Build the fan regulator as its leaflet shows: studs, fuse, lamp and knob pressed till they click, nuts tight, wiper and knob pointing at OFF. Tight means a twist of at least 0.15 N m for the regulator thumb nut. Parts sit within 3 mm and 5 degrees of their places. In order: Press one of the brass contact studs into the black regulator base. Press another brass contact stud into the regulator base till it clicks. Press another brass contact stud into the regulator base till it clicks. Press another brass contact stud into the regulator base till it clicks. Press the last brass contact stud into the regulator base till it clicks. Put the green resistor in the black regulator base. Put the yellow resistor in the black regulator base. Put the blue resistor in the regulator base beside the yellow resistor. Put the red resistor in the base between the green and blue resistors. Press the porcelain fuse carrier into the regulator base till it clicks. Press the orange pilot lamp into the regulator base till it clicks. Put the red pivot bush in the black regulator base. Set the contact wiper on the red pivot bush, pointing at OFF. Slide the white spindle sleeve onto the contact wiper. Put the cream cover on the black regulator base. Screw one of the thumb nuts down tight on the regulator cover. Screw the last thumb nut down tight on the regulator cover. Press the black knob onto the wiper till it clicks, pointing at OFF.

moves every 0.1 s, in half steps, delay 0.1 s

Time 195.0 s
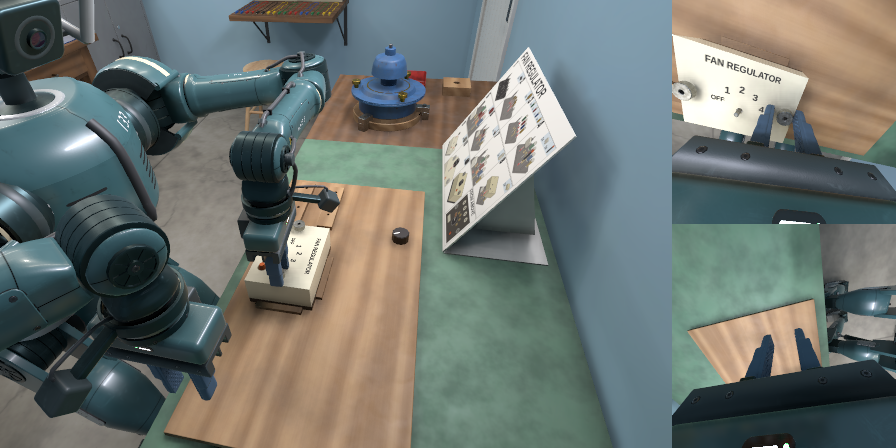C540 R458603303500600500402500522030e402549252 L475618358500600500486500401028e485567433

L500500500501378502500
L500500500501378502500e497484499
L500500500501378502500
L500500500501380502500
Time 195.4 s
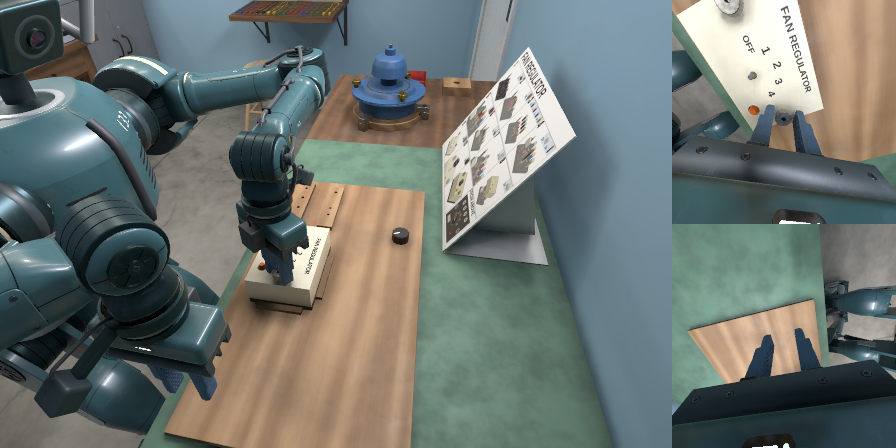C540 R458603303500600500402500522030e402549252 L475618358501600500569500428028e485564433

L499500498501380502500e497486497
L499498498501378502500
L500498500501378502500e496480499
L500500500501378502500
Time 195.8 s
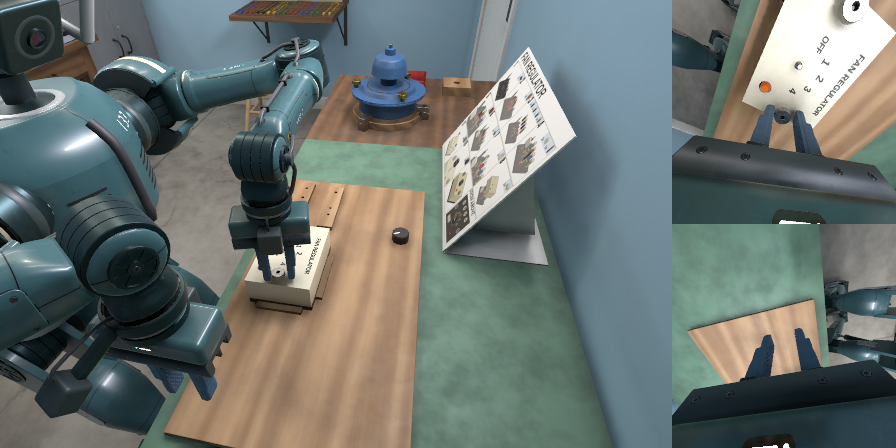C540 R458603303500600500402500522030e402549252 L475618358501600500598499520028e484561433

L500500500501380502500e496480499
L498500501501380502500
L500500500501378502500
L500502500501378502500e493478498
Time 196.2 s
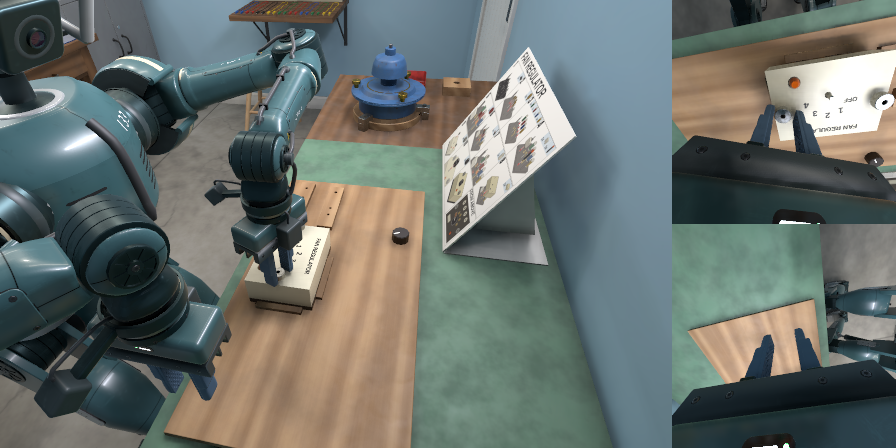C540 R458603303500600500402500522030e402549252 L475618358501600500546500589028e484557433

L500500500501378502500
L498498501501378502500
L500500500501380502500e492476496
L500500500501396502490
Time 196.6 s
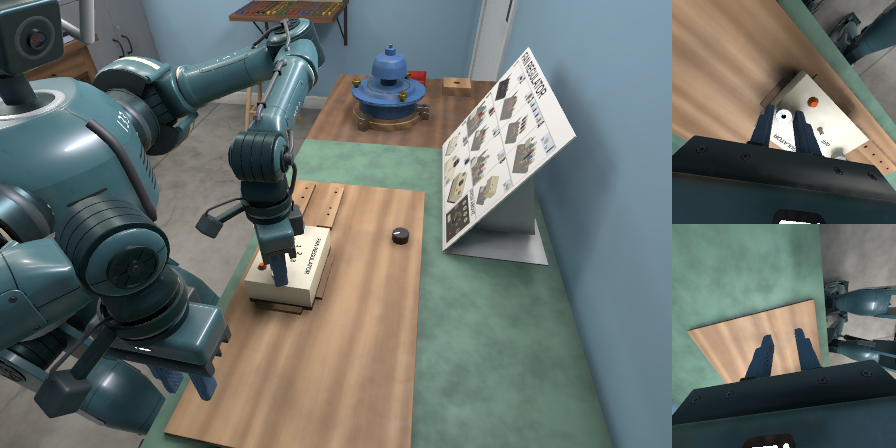C540 R457603303500600500402500522030e402549252 L475618358500600500469500595028e482553432

L499500498500478500500
L500500500499568498500
L500500500499612498500e508520504
L500500500499620498500
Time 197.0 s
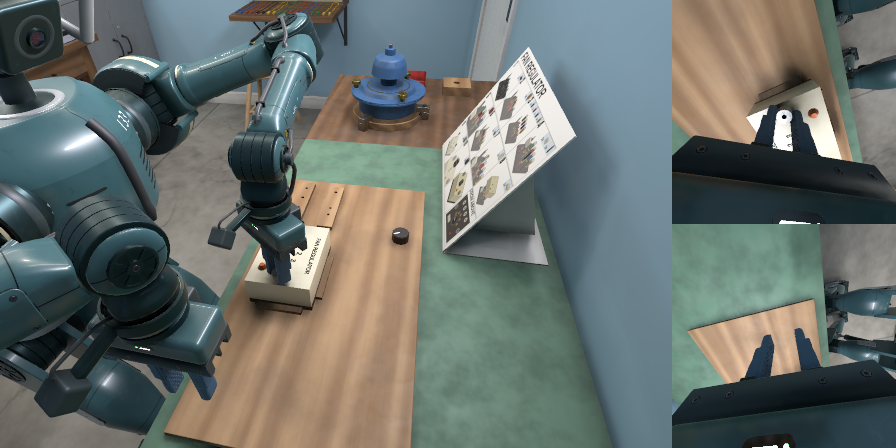C540 R458603303500600500402500522030e402549252 L475618358501600500443500582021e482552432

L501500502499622498500
L501500502500622500500e506520504
L501500502500622500500
L501500502499616498500
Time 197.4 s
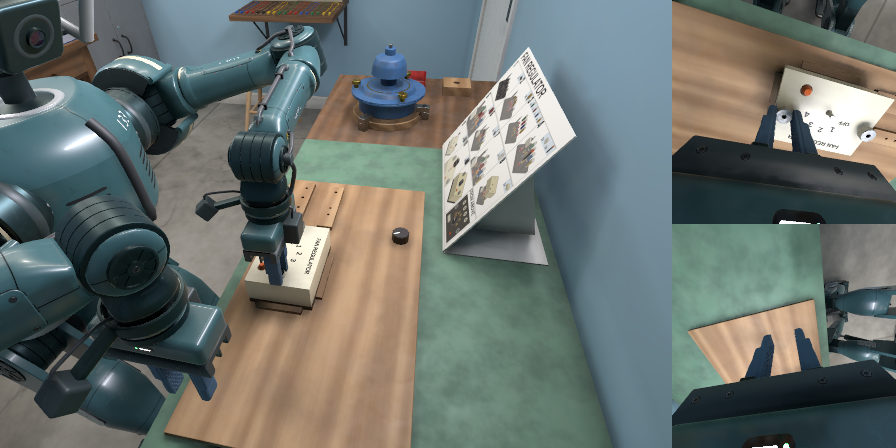C540 R458603303500600500402500522030e402549252 L475618358500600500528500596021e483556432

L501500502499588498500
L501500504500558500500e501504504
L501500504500544500500
L501500504500540500500
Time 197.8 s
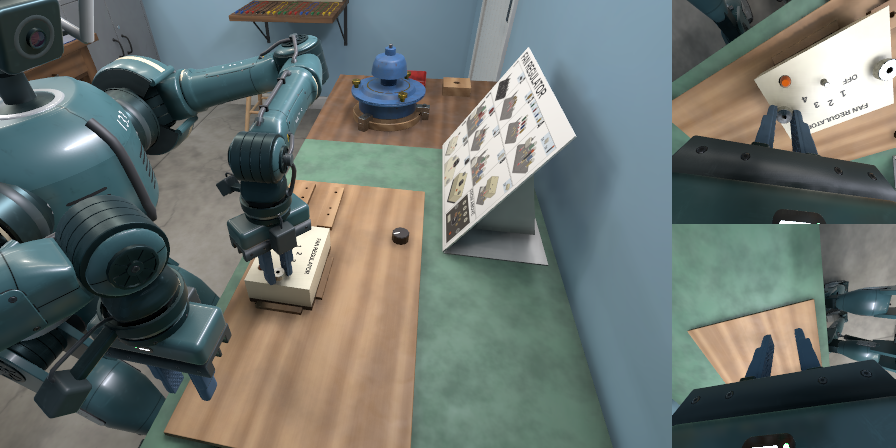C540 R458603303500600500402500522030e402549252 L475618358500600500581500558021e484559433

L501500504500540500500
L501500504500544500500
L503500503499572498500
L503500503499602498500e502512499
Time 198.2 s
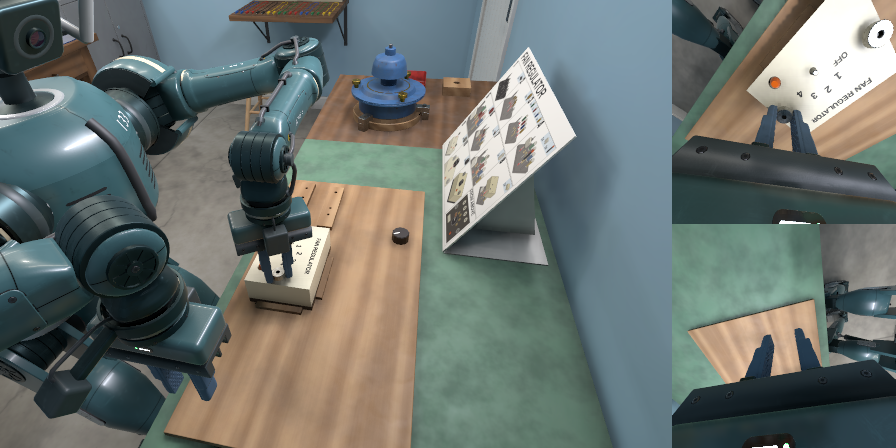C540 R458603303500600500402500522030e402549252 L475618358500600500594500535021e484561433

L503500503501618497500
L503500503501620497500e502510499
L504500505499620496500
L504500505499622496500
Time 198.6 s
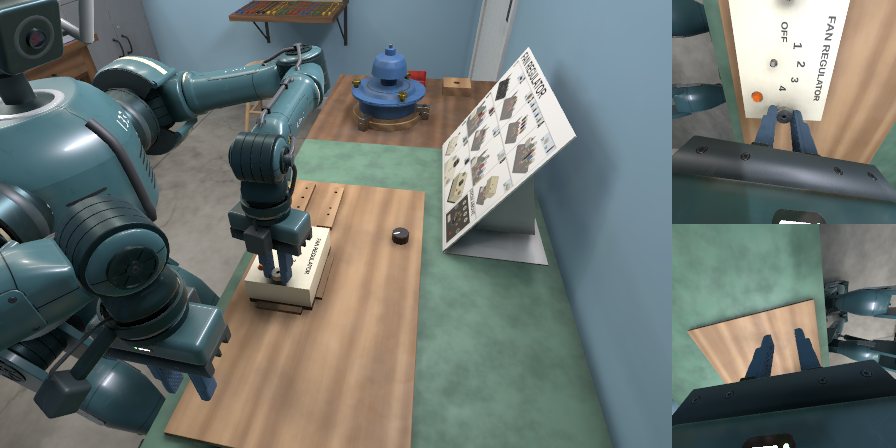C540 R458603303500600500402500522030e402549252 L475618358499600500587501451021e485564432

L505500503499622496500e501508504
L505500503499620498500
L505500503499620496500
L505500503499622496500
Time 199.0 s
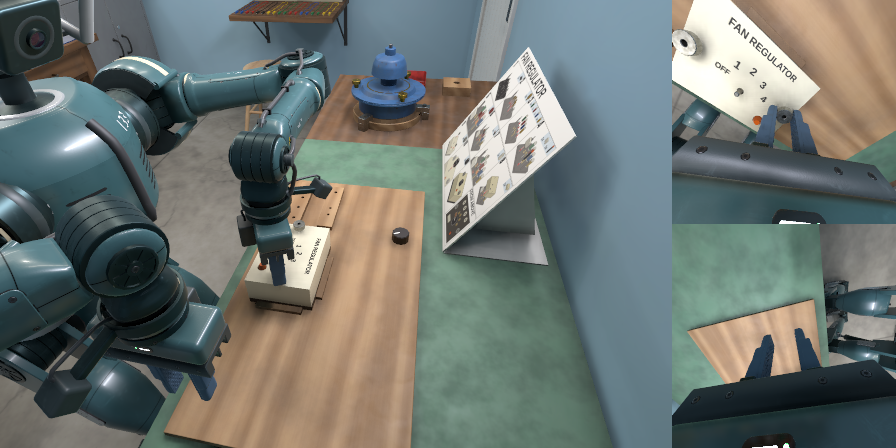C540 R457603303500600500402500522030e402549252 L475618358499600500517500401021e485567433

L505500503499622496500e501506504
L505500503499620496500
L505500503499620496500
L505500503499614498500
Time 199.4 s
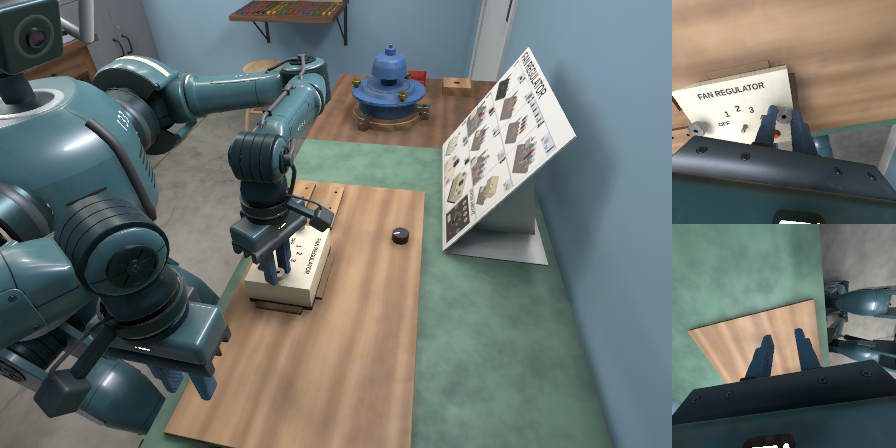C540 R458603303500600500402500522030e402549252 L475618358500600500442500419021e486569432

L504500501499572498500
L504500501499526498500
hold
hold
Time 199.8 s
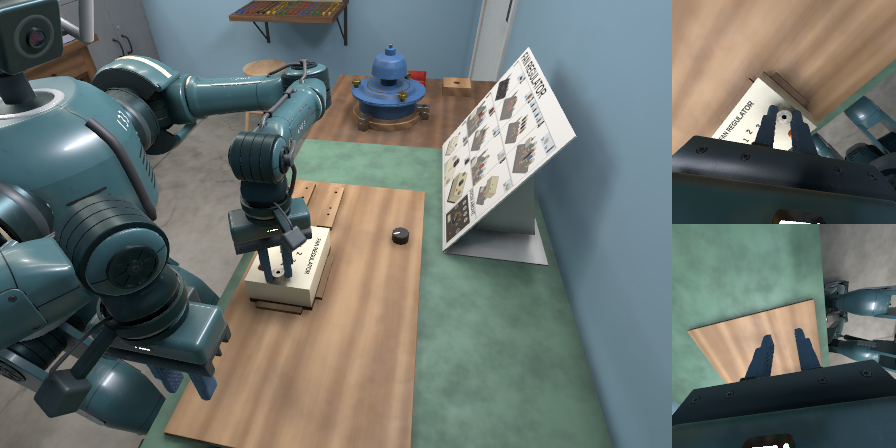C540 R458603303500600500402500522030e402549252 L475618358500600500404500471021e486571432

L500500500500500500500
hold
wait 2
L503500501500448500510
L504500501500398500507
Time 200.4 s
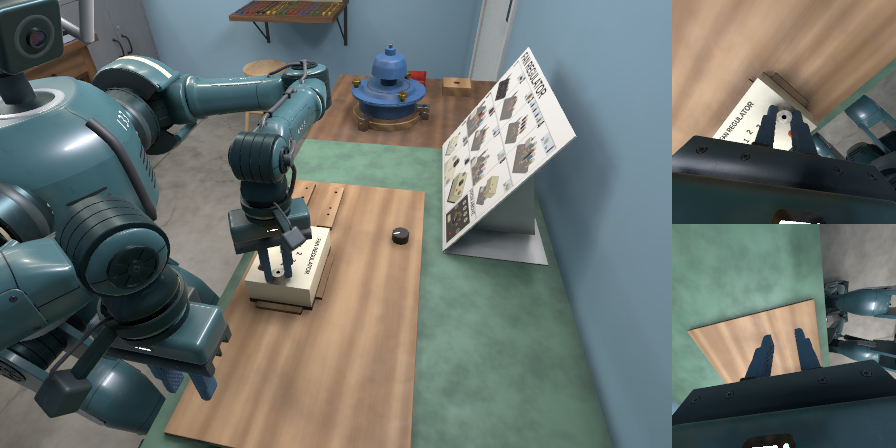C540 R458603303500600500402500522030e402549252 L475618358500600500404500472021e486571432

L503500501501380502500e499490504
L500500500501378502500
L500500500501378502500
L500500500501378502500e499490496
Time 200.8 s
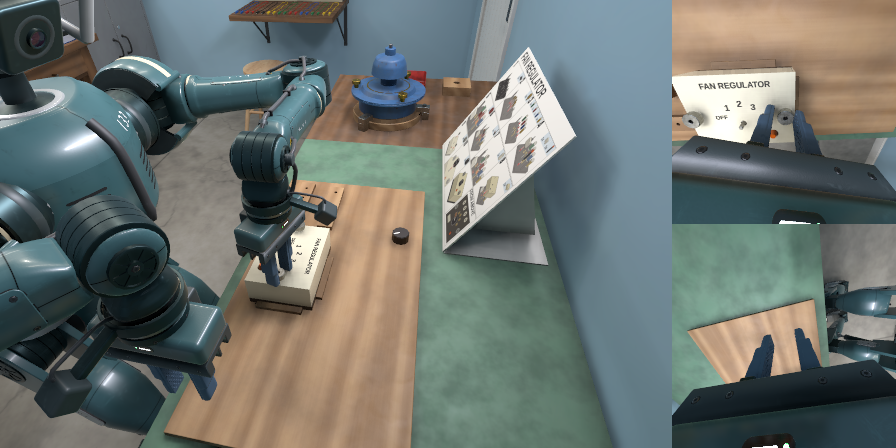C540 R458603303500600500402500522030e402549252 L475618358500600500465500406028e486569433

L500500500501378502500
L500498500501378502500e498484501
L500500500501380502500
L500500500501380502500
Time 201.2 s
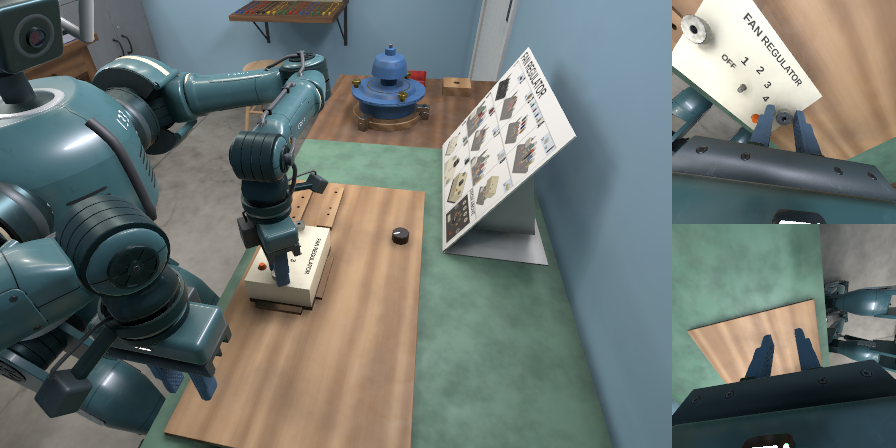C540 R458603303500600500402500522030e402549252 L475618358501600500551500414028e485567433

L500500500501378502500e497484499
L500500500501378502500
L500500500501378502500
L500500500501378504500e497486499
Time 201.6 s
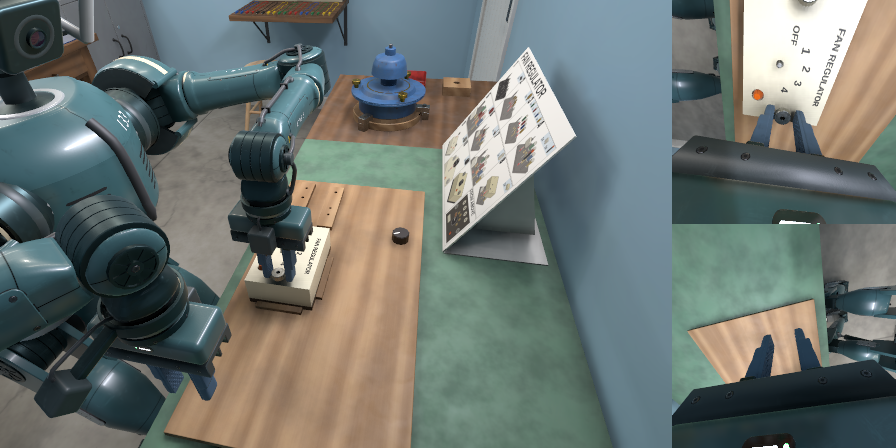C540 R458603303500600500402500522030e402549252 L475618358501600500599499486028e485564433

L500500500501378504500
L499498498501380502500
L500500500501380502500e496480499
L500500500501378502500
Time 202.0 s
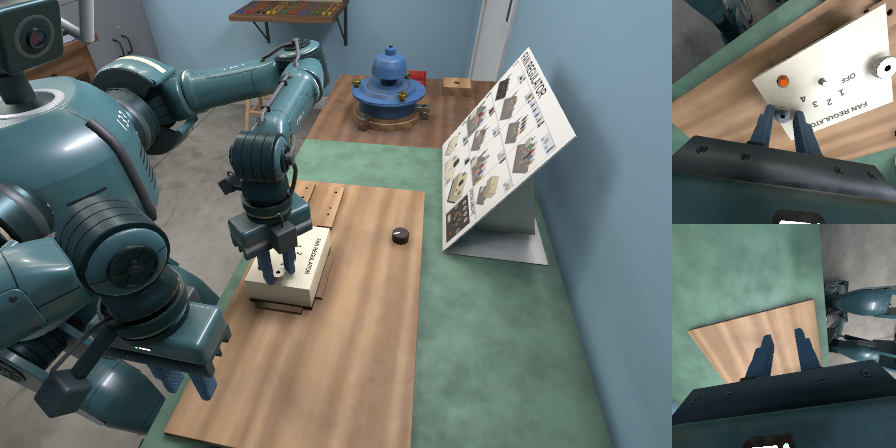C540 R458603303500600500402500522030e402549252 L475618358500600500573500569028e485562433

L500500500501378502500
L498500501501378502500
L500500500501380502500e495480497
L500500500501380502500
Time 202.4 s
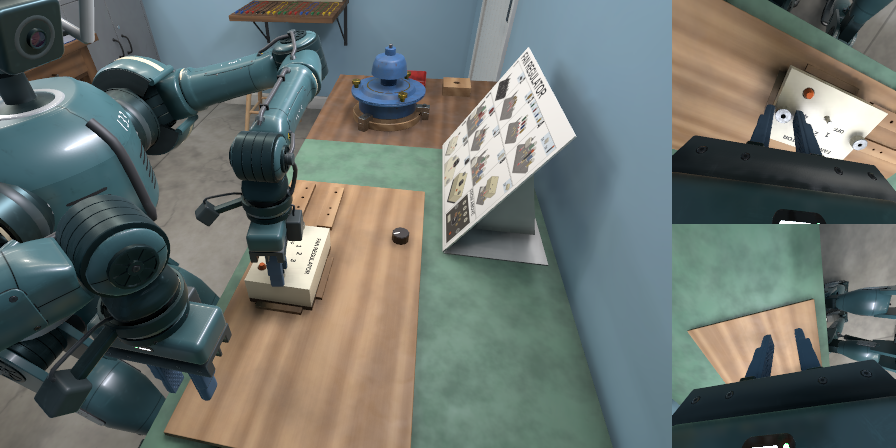C540 R458603303500600500402500522030e402549252 L475618358500600500502500600028e484558433

L500500500501378502500
L500500500501394502490e492478496
L500500500500478500500
L500498500499568498500
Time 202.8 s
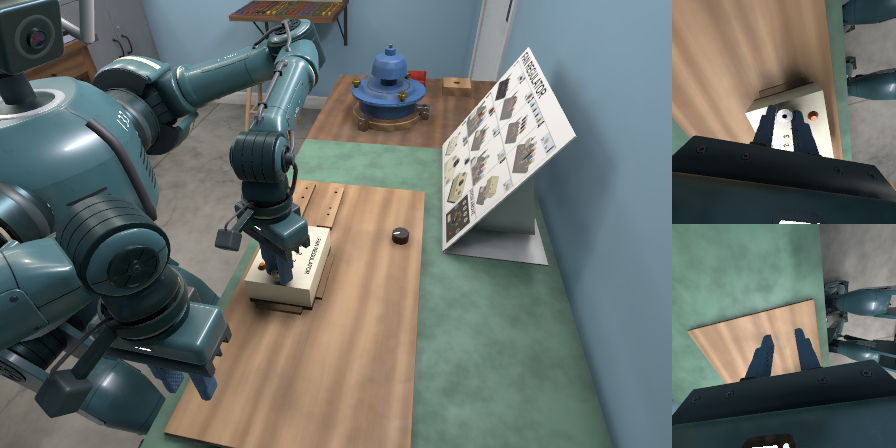C540 R458603303500600500402500522030e402549252 L475618358500600500425500566022e482553433

L500498500499612498500
L500498500499622498500e506520498
L500500500499622498500
L500500500499616498500
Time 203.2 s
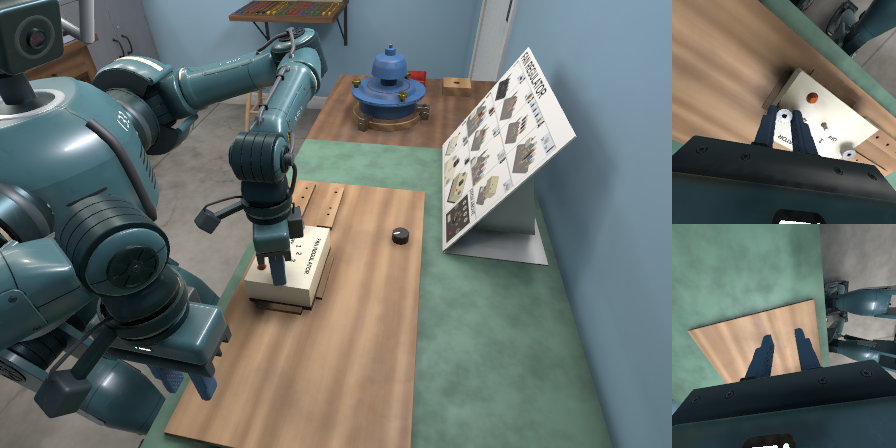C540 R458603303500600500402500522030e402549252 L475618358500600500483500599021e483557433

L501500502500588500500
L501498502500558500500e501502502
L501500504500544500500
L501500504499540498500
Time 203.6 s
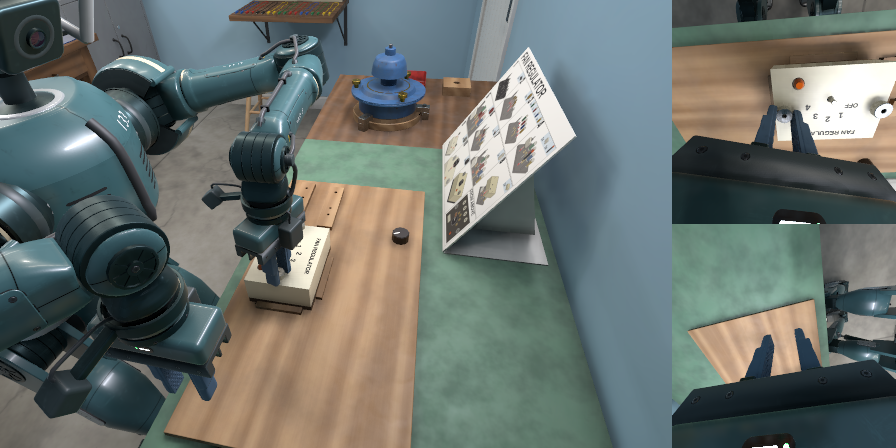C540 R458603303500600500402500522030e402549252 L475618358500600500548500588021e484560433

L501500504500540500500
L501500504502546499500
L501500504501572497500
L501500504499602498500e502510499
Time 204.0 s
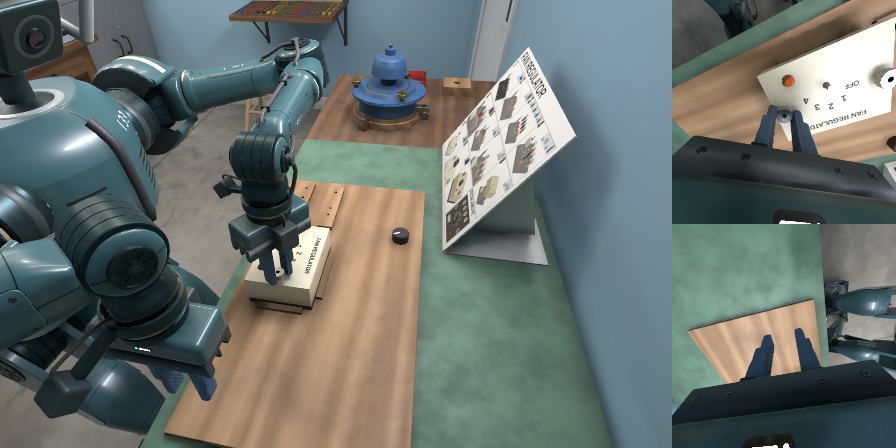C540 R458603303500600500402500522030e402549252 L475618358500600500573500568021e485561433

L501500504499618498500
L503500503499620498500
L503500503501620497500e501510497
L503500503501622496500
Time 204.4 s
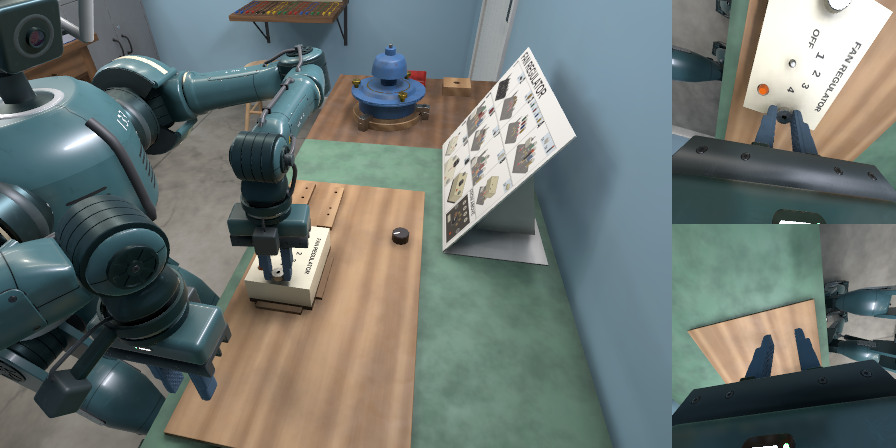C540 R458603303500600500402500522030e402549252 L475618358500600500599500483021e485565433

L503500503499622496500
L503500503499622498500
L505500503499620498500e501504502
L505500503499620496500
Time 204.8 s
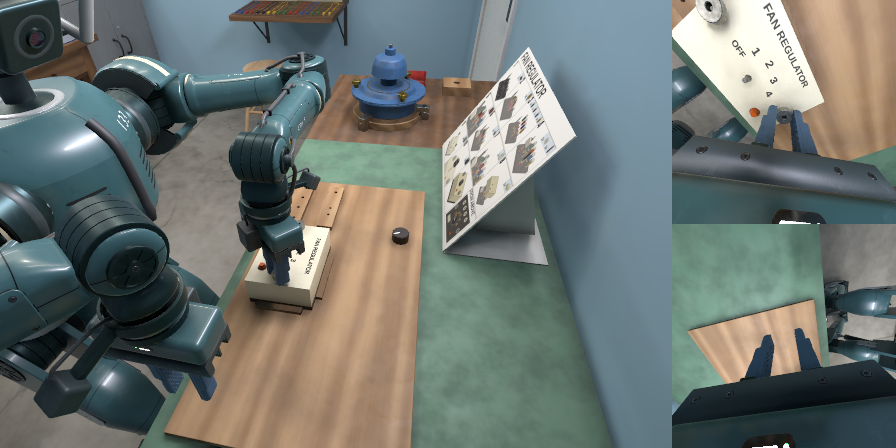C540 R458603303500600500402500522030e402549252 L475618358500600500557500418021e485568433

L505500503499622496500
L505500503499616496500
L505500503499588498500
L505500503499558498500
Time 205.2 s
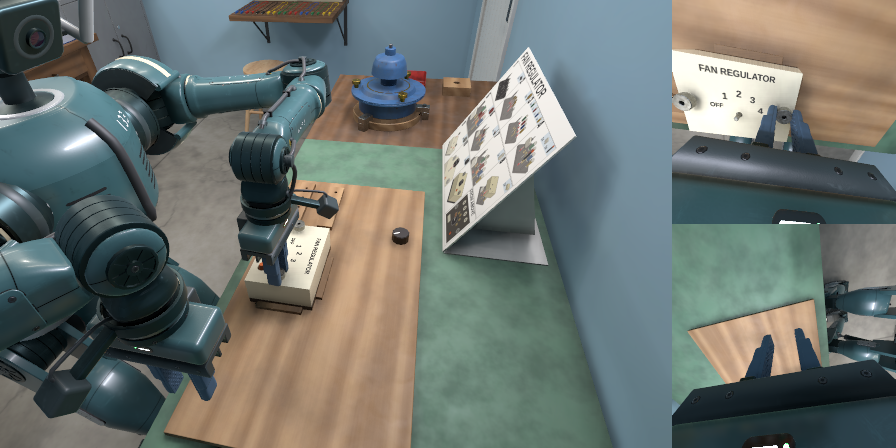C540 R457603303500600500402500522030e402549252 L475618358500600500474500404021e486569432

L505500503499542498500
L505500503499540498500e499494504
L505500503499540498500
L505498503499544498500
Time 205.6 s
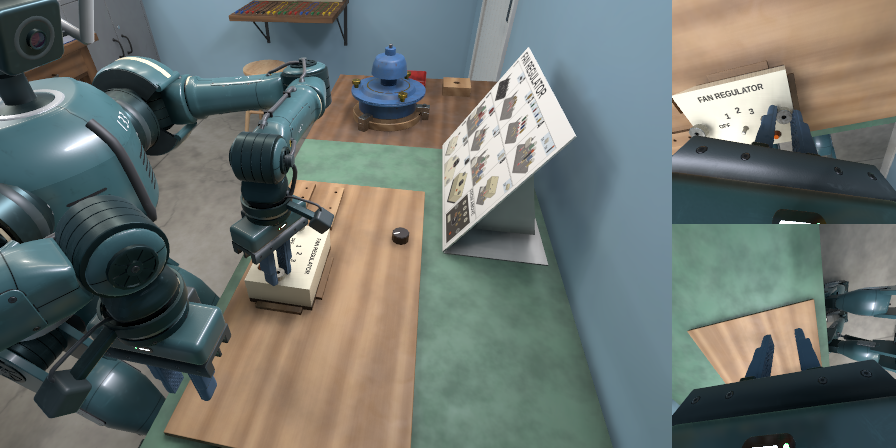C540 R457603303500600500402500522030e402549252 L475618358500600500436500423021e486570432

L505498503499572498500
L505500503499594496500
L505500503499568496500
L505500503499526498500
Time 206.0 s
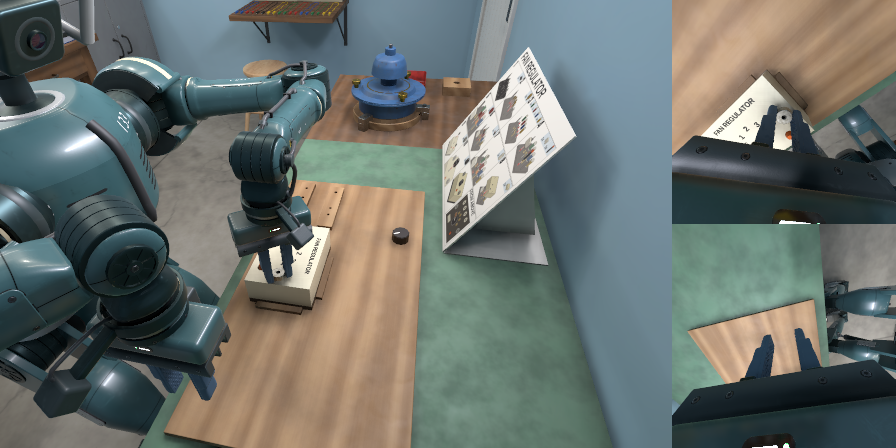C540 R457603303500600500402500522030e402549252 L475618358500600500406500466021e486571432

hold
hold
L500500500500500500500
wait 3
L503500501500448500510
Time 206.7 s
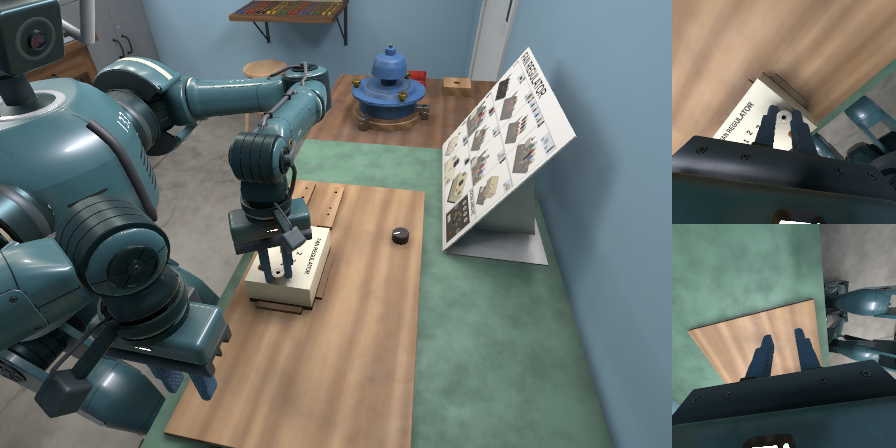C540 R458603303500600500402500522030e402549252 L475618358500600500404500472021e486572432

L503498503503398501507
L503498503503378501500e499486504
L500500500501378502500
L500500500501378502500
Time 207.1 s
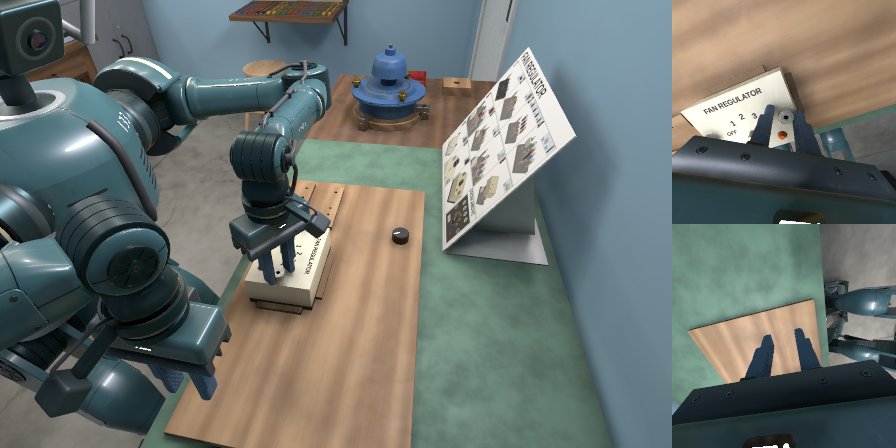C540 R458603303500600500402500522030e402549252 L475618358500600500436500423028e486571432

L500500500501380502500
L500500500501380502500e498484501
L500500500501378502500
L500500500503378501500
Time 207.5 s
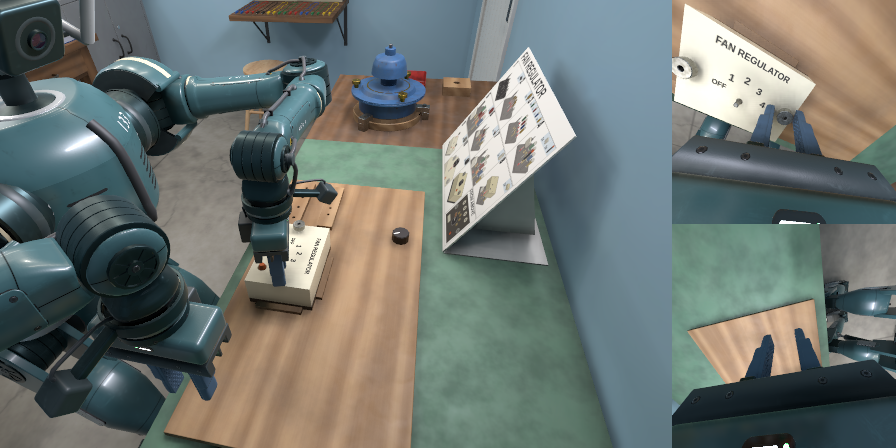C540 R458603303500600500402500522030e402549252 L475618358500600500519500402028e486569433

L500500500503378501500
L499500498501378502500e498486501
L500500500501378502500
L500500500501380502500
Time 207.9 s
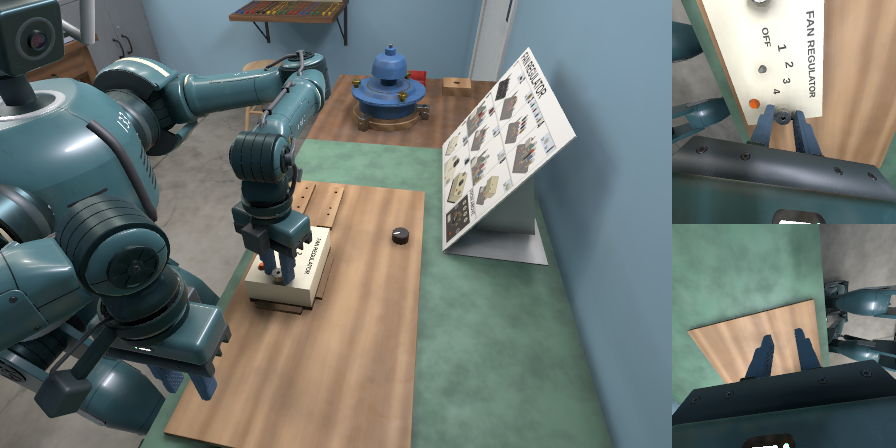C540 R458603303500600500402500522030e402549252 L475618358500600500583500445028e485566433

L500500500501380502500e497486499
L500500500501378502500
L500500500501378502500
L500500500501378502500e496480499
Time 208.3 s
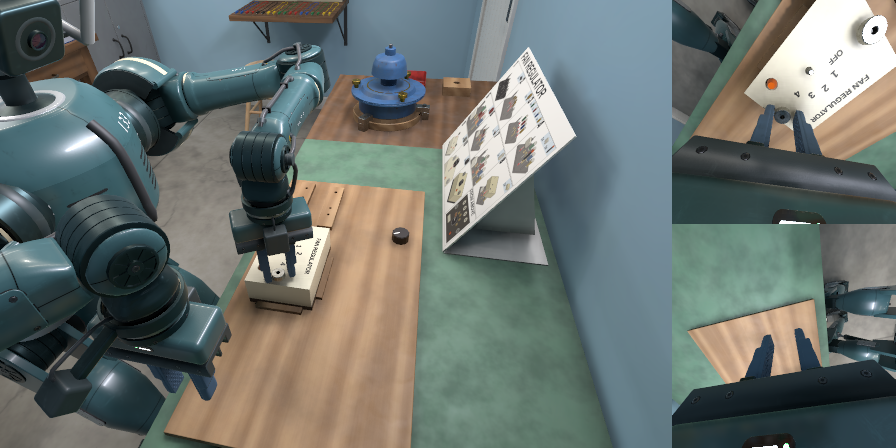C540 R458603303500600500402500522030e402549252 L475618358500600500595500530028e485563433

L500498500501378502500
L500498500503378501500
L500500500501380502500
L498502501501380502500e496480499
